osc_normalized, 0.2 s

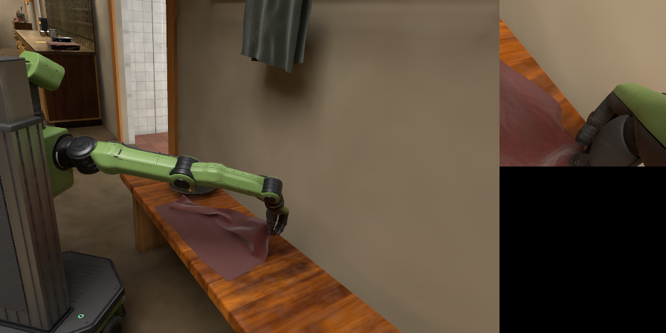R 205 -800 105, -7 9 -99, 92 -37 -9, 0, tips 17 39 124, 21 54 126, 4 53 125, -13 48 122. Camera -913 -887 796, 92 15 -37, 19 -98 7

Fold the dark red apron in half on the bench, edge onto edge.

[0.000, 0.000, 0.000, 0.000, 0.000, 0.000, 0.99, 0.000, 0.000, 0.000, 0.000, 0.000, 0.000, 0.000, 0.000, 0.000, 0.000, 0.000, 0.000]
